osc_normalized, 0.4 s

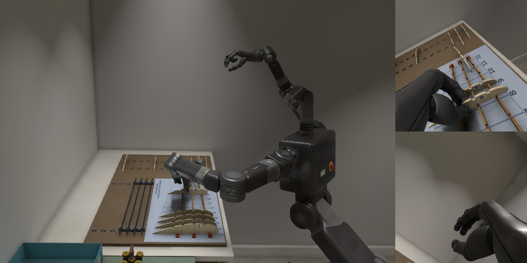R 477 45 597, 46 54 -71, 46 54 71, 14, tips 15 32 125, 23 62 125, 7 61 125, -10 40 66, -22 40 59. L 415 414 66, -14 -21 -97, -68 73 -6, 0, tips 15 -39 124, 23 -53 125, 6 -53 125, -10 -42 56, -22 -42 51. Base. Camera -537 1525 820, 60 -74 -31, -77 -64 4

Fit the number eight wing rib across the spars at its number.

[0.000, 0.000, 0.000, 0.000, 0.000, 0.000, 0.70, 0.000, 0.000, 0.000, 0.000, 0.000, 0.000, 0.000, 0.000, 0.000, 0.000, 0.000, 0.000, 0.000, 0.000, 0.000, 0.008, 0.000, -0.043, -0.038, 0.014, -0.019, 1.00, 0.000, 0.000, 0.000, 0.000, 0.000, 0.000, 0.000, 0.000, 0.000, 0.000, 0.000, 0.000, 0.000, 0.000, 0.000, 0.000, 0.000, 0.000]
